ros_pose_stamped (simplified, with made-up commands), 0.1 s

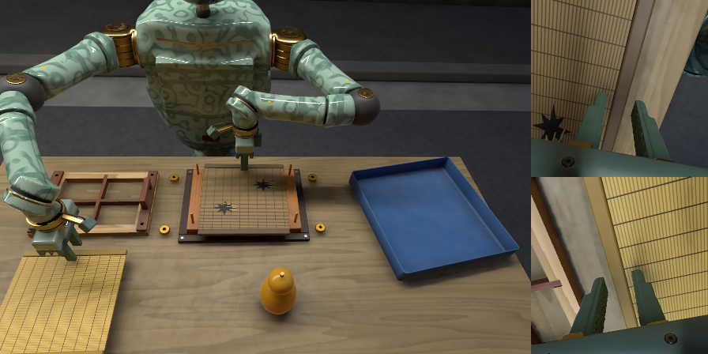R 606 -289 56, 0 0 -100, 100 -1 0, 28. L 333 109 54, -1 0 -100, -100 1 1, 28. Base. Camera 1026 94 800, -65 7 -76, 5 100 5
right_pose: {position: {x: 0.6064, y: -0.2887, z: 0.0557}, orientation: {x: -0.711, y: -0.703, z: -0.003, w: 0.001}}
right_gripper: {position: 0.0281}
left_pose: {position: {x: 0.3326, y: 0.1089, z: 0.0544}, orientation: {x: 0.703, y: -0.711, z: -0.002, w: 0.003}}
left_gripper: {position: 0.0282}
base: {forward: 0.0000, left: 0.0000, turn_left: 0.000}

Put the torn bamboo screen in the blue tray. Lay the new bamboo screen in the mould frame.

right_pose: {position: {x: 0.6060, y: -0.2891, z: 0.0471}, orientation: {x: -0.711, y: -0.703, z: -0.004, w: 0.000}}
left_pose: {position: {x: 0.3322, y: 0.1085, z: 0.0470}, orientation: {x: 0.703, y: -0.712, z: -0.002, w: 0.003}}
base: {forward: 0.0000, left: -0.0002, turn_left: 0.000}
